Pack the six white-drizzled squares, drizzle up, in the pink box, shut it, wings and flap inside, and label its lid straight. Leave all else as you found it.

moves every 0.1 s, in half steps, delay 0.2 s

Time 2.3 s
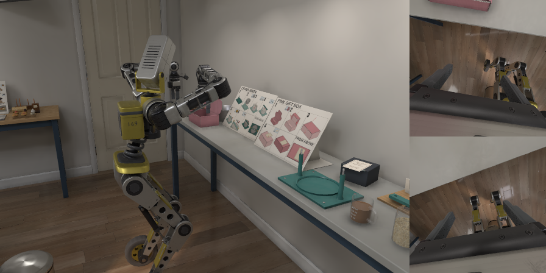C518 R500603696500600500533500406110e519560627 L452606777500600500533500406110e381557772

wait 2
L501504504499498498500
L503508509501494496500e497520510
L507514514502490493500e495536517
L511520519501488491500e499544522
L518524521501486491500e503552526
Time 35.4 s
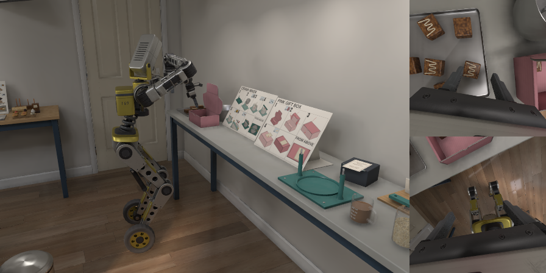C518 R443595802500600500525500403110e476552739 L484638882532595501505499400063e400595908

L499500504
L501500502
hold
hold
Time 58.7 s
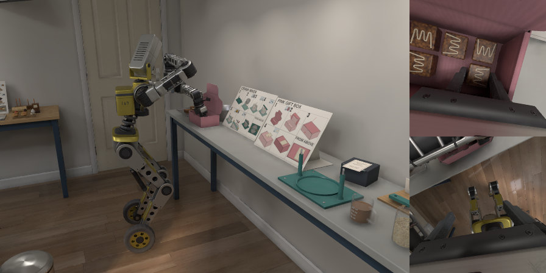C518 R443595802500600500525500403110e476551739 L501652806529595514542500409052e454598864

L490424508
L482412521500502500500
L478428557500506500500
L478456593500508500503
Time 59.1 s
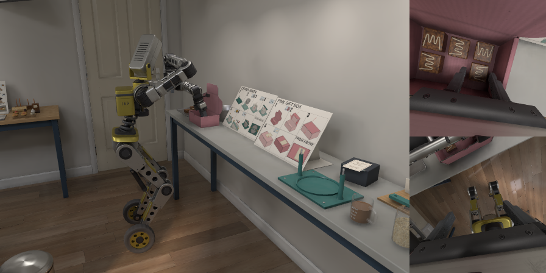C518 R443595802500600500525500403110e476552739 L499639808530595513541500409052e453590867

L482474610500508500500
L482482615500508500500
L483486617501508502500e423494581
L483490617501510502500
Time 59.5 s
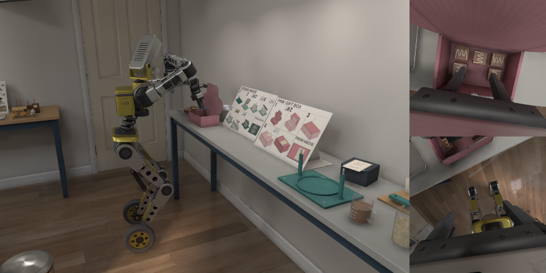C518 R443595802500600500525500403110e476552739 L495630825531594512537500407055e444588881

L483496617500510500500
L483502617500508500500
L482508615501508502503
L482512615502510499500
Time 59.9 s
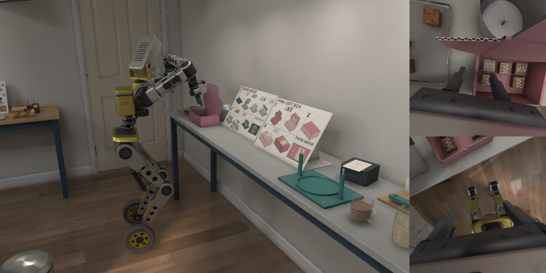C518 R443595802500600500525500403110e476552739 L491628850531595509530499405055e426588898

L483518617502510499500e419506529
L483522617500508500500e425502523
L483526612500508500500
L482528610500510500500
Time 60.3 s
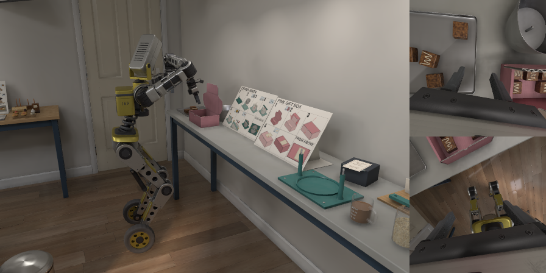C518 R443595802500600500525500403110e476551739 L487631879532595507522500402058e403591907

L484526603502510499500
L485524588502508499500
L490516561
L495510538501502502500
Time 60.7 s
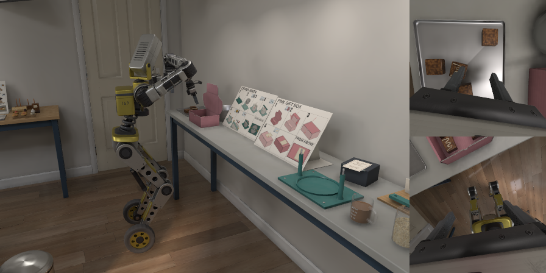C518 R443595802500600500525500403110e476552739 L483637902533594505515500401058e393592909

L499504520
L499502509
hold
hold
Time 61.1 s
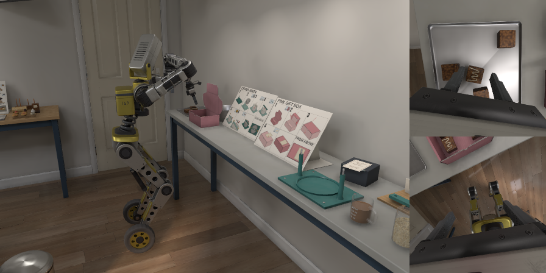C518 R443595802500600500525500403110e476551739 L482639910532595504514500401058e392593909

hold
L491516499500502500497
L482534498500502500496
L487544498
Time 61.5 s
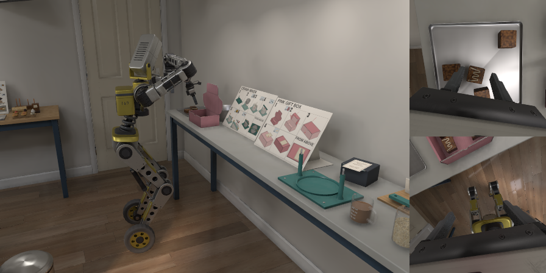C518 R443595802500600500525500403110e476551739 L481639910532595504514500401058e392593909

L494544500
L500538500
L500530500
L500516500
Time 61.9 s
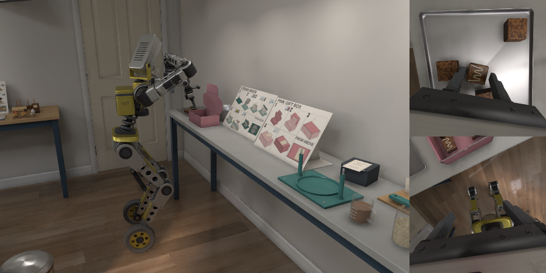C518 R443595802500600500525500403110e476551739 L479649910532595504513500401054e389594909

L500506500
L500500500
L500500500500500500485
hold
hold
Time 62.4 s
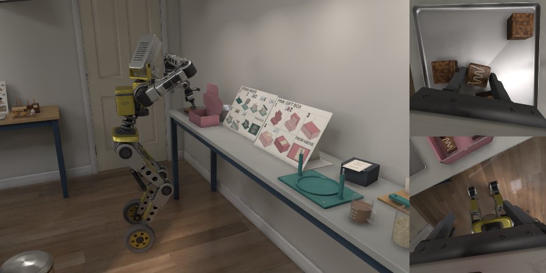C518 R443595802500600500525500403110e476551739 L479652910532595504513500401054e389595909

hold
hold
hold
L499474498
L501450491
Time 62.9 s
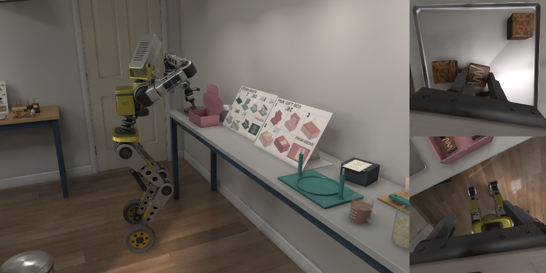C518 R443595802500600500525500403110e476551739 L479652910532595504513500401044e389595909

L505438462500498500500
L510438428500494500500e517484500
L514450402500490500500e533486499
L514464386500488500500e549490495
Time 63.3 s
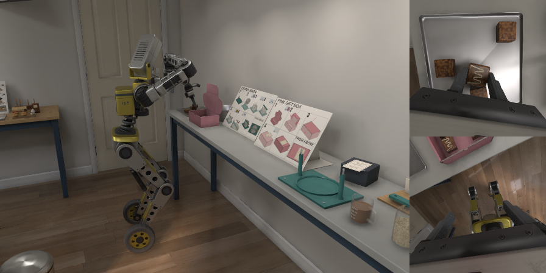C518 R443595802500600500525500403110e476551739 L480641904532595504514500401044e390594909

L516472379500490500500
L516472379500490500500
L516472379498488501500
L516472379498488501500
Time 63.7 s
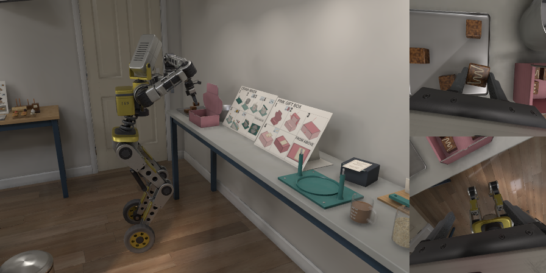C518 R443595802500600500525500403110e476552739 L484632876532594508523501403044e404591907

L517476377500488500500e594482460
L517482377500488500500e596478448
L517492377498488501500
L515500378498488501500
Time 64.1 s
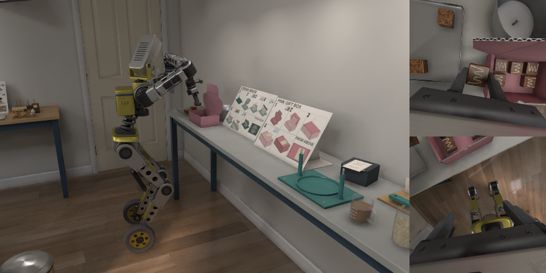C518 R443595802500600500525500403110e476552739 L487628853531594511531501405044e420589901

L514508386500490500500
L512514402499492498500
L509516431497494499500
L506512457500496500500
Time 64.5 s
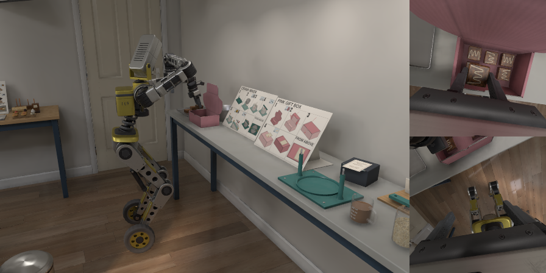C518 R443595802500600500525500403110e476552739 L491629825530595513540500408044e443587882

L503508480500498500500
L501504491
hold
hold
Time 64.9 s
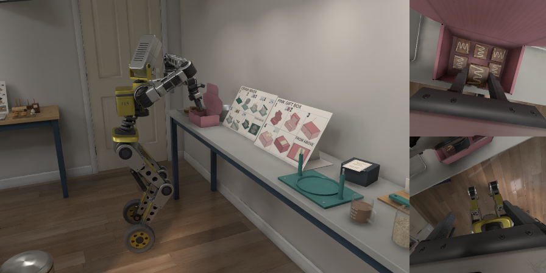C518 R443595802500600500525500403110e476552739 L491631818530595514541500409044e447587877

hold
L504520501
L509542501
L513558502e501522502
L516564503
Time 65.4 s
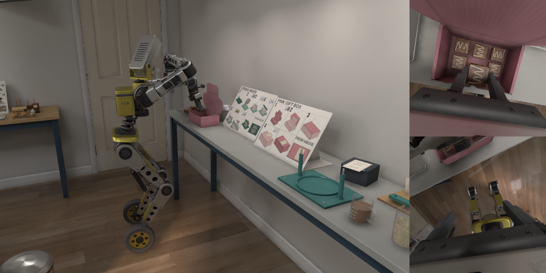C518 R443595802500600500525500403110e476552739 L492632818530595514541500409044e447588877

L511560502
L505550502
L503538501
L500528500500500500510
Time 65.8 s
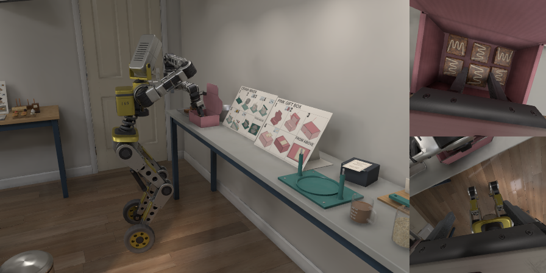C518 R443595802500600500525500403110e476552739 L495645819529595514541500409044e447594876

L500516500500500500508
L500506500
hold
hold
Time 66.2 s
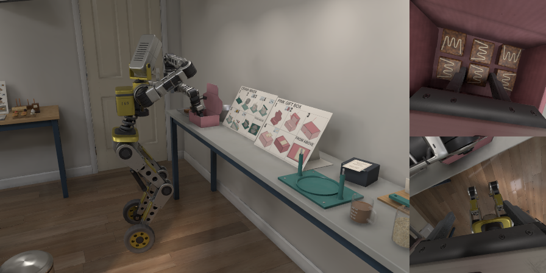C518 R443595802500600500525500403110e476552739 L495652819529595514541500409052e447598876

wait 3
L500474500
L497444499
L493414498
L491394499500502500500e499442503
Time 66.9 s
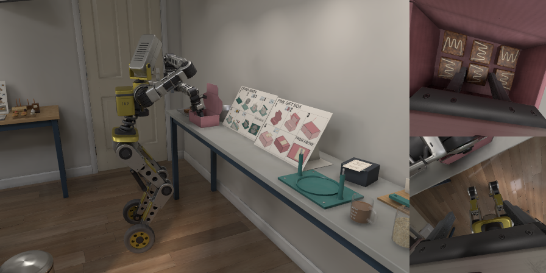C518 R443595802500600500525500403110e476552739 L495646819530595514541500409052e447595877

L496380508499504498500e495436504
L507376519499506498500e489434506
L513376525501506497500
L514376527501506497500e480422503
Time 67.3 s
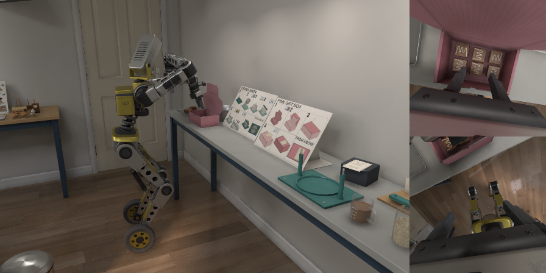C518 R443595802500600500525500403110e476552739 L494621821531594512539499408052e446582878

L518378532501508496500e474422505
L522380539500512494500e468426505
L530394555500516494500e465444510
L541410572501522491503
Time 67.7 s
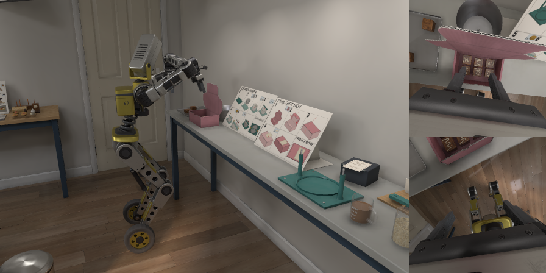C518 R443595802500600500525500403110e476552739 L498594828535593510532498405052e441566879

L551444590500528487500
L558478602501534485500
L559514606501540480500
L559538598501548478500
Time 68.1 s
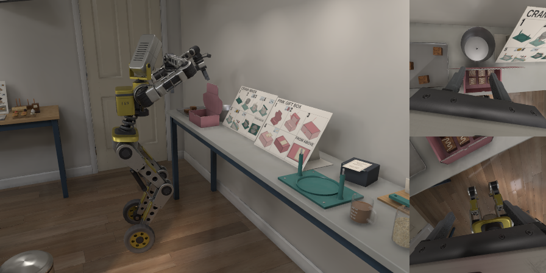C518 R443595802500600500525500403110e476552739 L508580847544590502512496401055e434565885

L549556584503550478500
L541564566503546478500e467554539
L526554544502536482500e474540528
L516536526500524487500e486530516
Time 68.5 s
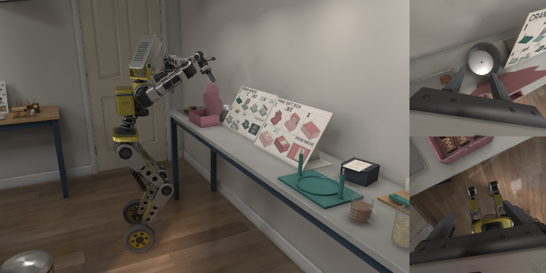C518 R443595802500600500525500403110e476552739 L519591865555582485476498403055e428577895

L509516512500512494500
hold
L499500498
hold
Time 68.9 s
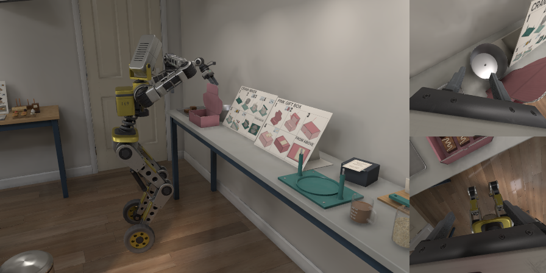C518 R443595802500600500525500403110e476552739 L522596869558579478465500406055e426581897

B499500500
B491500500
B476500500
L496496499 B461500500
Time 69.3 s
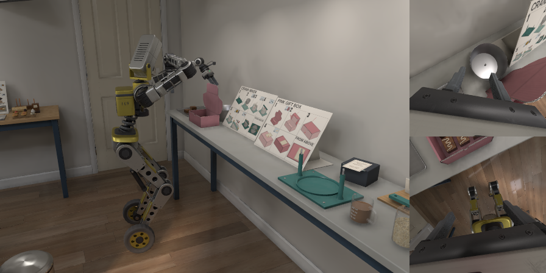C518 R443595802500600500525500403110e475552739 L521597869557579478465500406055e424582897

B451500500
B450500500
B456500500
B469500500
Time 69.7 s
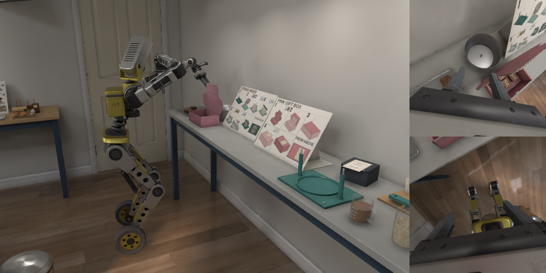C518 R426595798500600500525500403110e462552735 L504596864558579478465500406055e411581893

B485500500
hold
hold
hold
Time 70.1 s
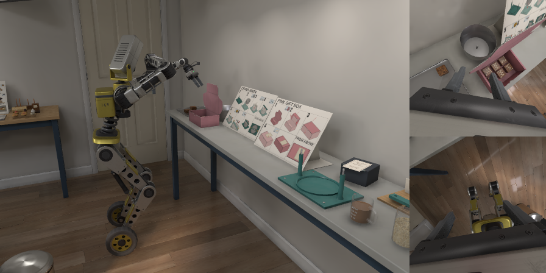C518 R415595795501600500525500403110e447552732 L493596861558579479465500406055e397581890

hold
hold
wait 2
R496500501501502502500
R491500503503504508500
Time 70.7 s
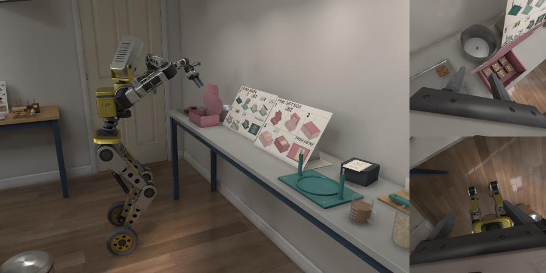C518 R415595795500600500525500403110e448552732 L493596861558579478465500406055e398581890

R482500504505506515500e504504492
R475500507507510521500e504504488
R467498510508514527500e506508487
R462494512508518533500e509512484
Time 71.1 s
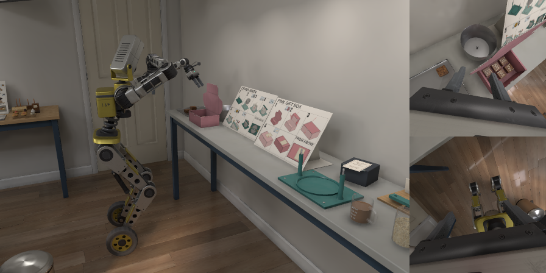C518 R411595796491599504520506402110e449553730 L493596861558579478465500406055e397581890

R457486516510524541500e510514481
R452478519511528547500e513516476
R449468523511532554500e513518476
R450456526508536559500e513520472
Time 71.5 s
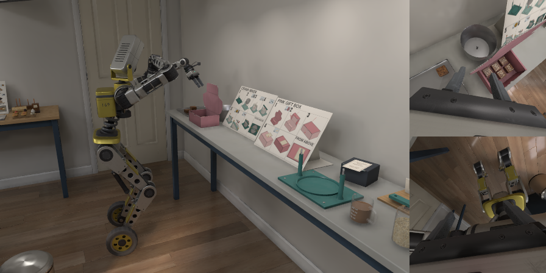C518 R403593799467594513503515401110e450555727 L493596861558579478465500406055e397582890

R458442530507540566500e513522470
R468430535505546573500e511526466
R484418540501550578500e511528466
R504406541497552582500e511530464
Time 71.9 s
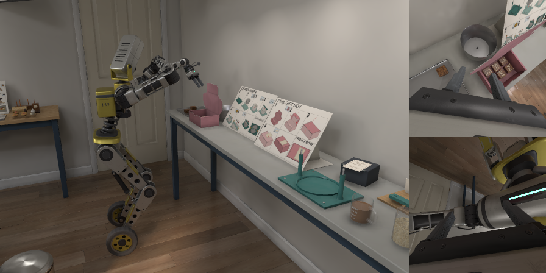C518 R392580806432564536462511408110e453560720 L493596861558579478465500406055e397582890

R528400543495554587500e510530462
R556402544491554594500e509532461
R586410544488556598500e507534461
R613422538485558601500e504534458
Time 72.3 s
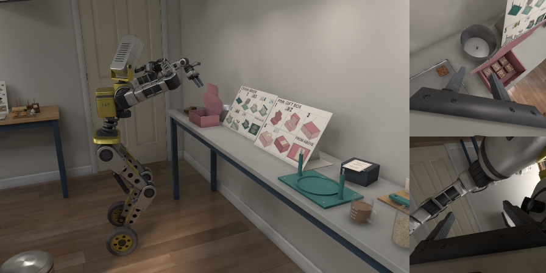C518 R396561814424524561435478427110e455564714 L493596861558579478465500406055e397582890

R638442529482558604500e502534457
R660468519481558607500e500534458
R679496508482558609500
R700516494485560605500
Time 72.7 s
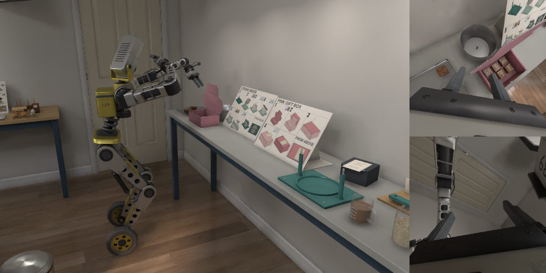C518 R427546822462482591457417465110e456573702 L493596861558579478465500406055e397581890

R715526478490562595500e495526470
R715534461491560586500e497524480
R702550447490556580500e498522482
R678566434489550576500e498522482
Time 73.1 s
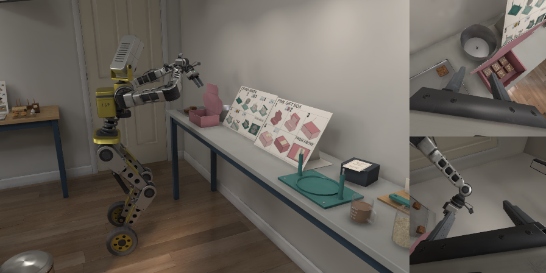C518 R473551818521484597516403481110e455579695 L493596861558579478465500406055e397582890

R652580426488544572500e497518486
R623590422487538571500e498520488
R594594424489532570500
R567592425492528567500
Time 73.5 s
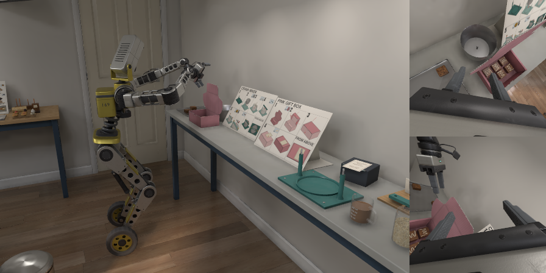C518 R504566805551510586555420477110e454582693 L493596861558579479465500406055e397581890

R545586431493522562500
R527576439493516558500
R513564447496510553500
R502554453498506547500
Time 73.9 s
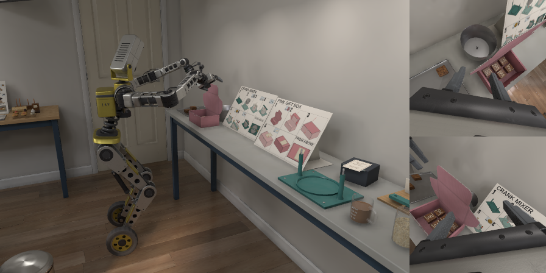C518 R517585789553542574582453468110e453585689 L493596861558579478465500406055e397581890

R496546459500504540500
R492536467500504536500
R489526476500502530500
R491520482500500523500
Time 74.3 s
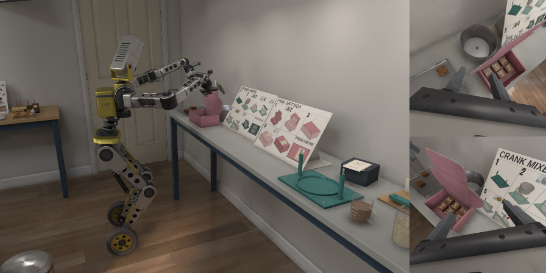C518 R517597779538559571592483464110e453587687 L493596861558579478465500406055e397581890

R493516486500500517500
R494510489500500511500
hold
R500500500501500502500
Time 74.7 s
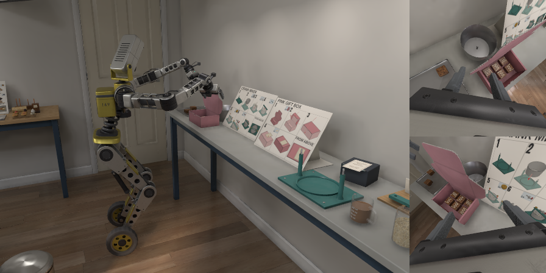C518 R515601775528564571593499464110e452589686 L493596861558579478465500406055e397581890

hold
hold
R510510516500500500477 L498520501
R522524530500500500460 L497538503500502500500
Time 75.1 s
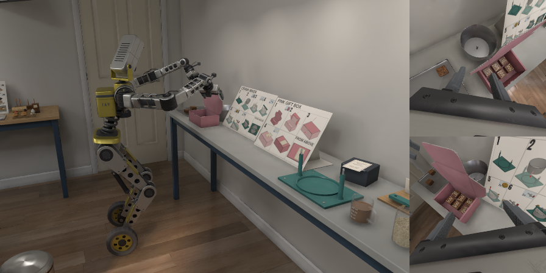C518 R515601775527564571593500464110e452589686 L493596861558579478465500406055e397581890

R531536546499500498460 L499540504
R535538549499500498479 L498528501500502500500
R527530539 L497518499
R518518526 L500510500
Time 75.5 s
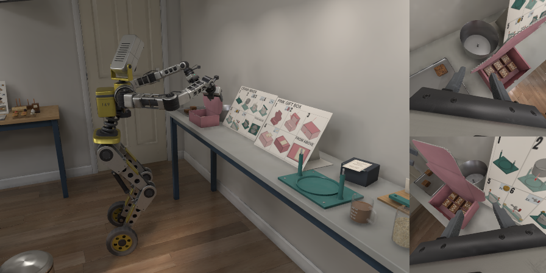C518 R521608783527564571593500464054e456591696 L493604862557579478464500407055e396585891

R511510513 L500504500
R506504504
R503502501
R501500502
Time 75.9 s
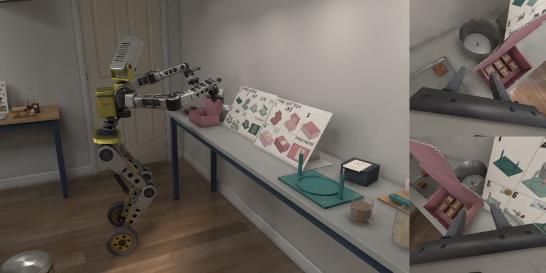C518 R524610787528564571593500464054e457592700 L493605862557579478464500407055e395586891

hold
hold
hold
R507512514500500500494 L511516496500498500497
R515524531500498500489 L524532489500498500492
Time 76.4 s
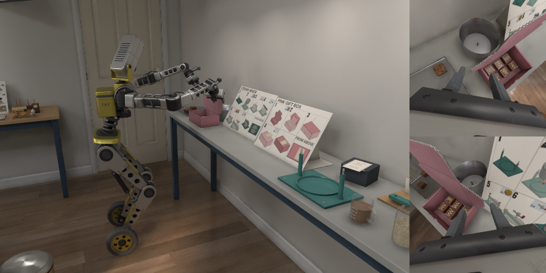C518 R524611787528564571593500464054e458592700 L493605862557579478464500407055e395586891

R518534538 L529542487
R515532537500500500497 L529538487500500500497
R512528532e506506534 L524534491
R509524524500502500493e504500524 L519528493500500500487
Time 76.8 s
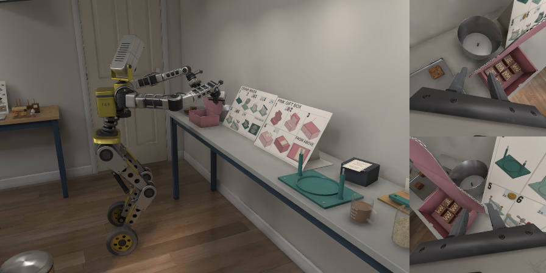C518 R527616794527564572594500465040e459594706 L498612860557579478465500406044e398588890

R504512511500510500500 L509516495500502500500
R496504501500518500494 L498506494501504502496
R490500497500518500500 L491502493501494502500
R486502497500516500495 L488500491501480504496
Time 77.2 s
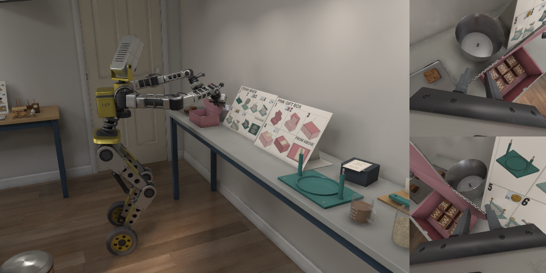C518 R528620798532564569591500458028e459594709 L501616858557579478463500407028e401590888

R482500498500520500500 L488500490501470504500
R480500499500526500496 L490498489501466504495e501478497
R479500501500530500500 L488498485501464504500e508476493
R478502504501532502495 L488498485500462506495e515482488
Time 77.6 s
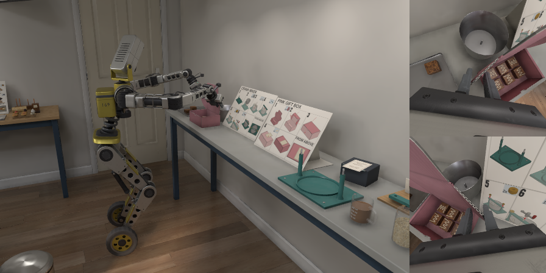C518 R525620796543564563583499444022e459592704 L498617857557581490482500402022e401588888

R477500506501534502500 L491496482500462506500
R479500506500536500496 L493498481499462504496
R480500509500536500500 L493498479498460505500
R483500511500536500496 L495498481498460505495
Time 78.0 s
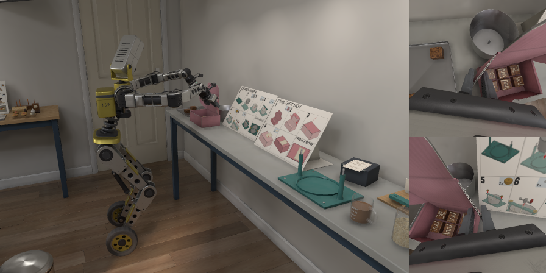C518 R521620797556565552569500427014e458588703 L496617854555583504507500400016e403585886

R483500512500534500500 L499498479499464504500
R485500512500532500497 L500498483499468504497
R486500516500528500500e503490539 L500498483499472504500
R490502514500522500497e503490537 L502500487499476503497
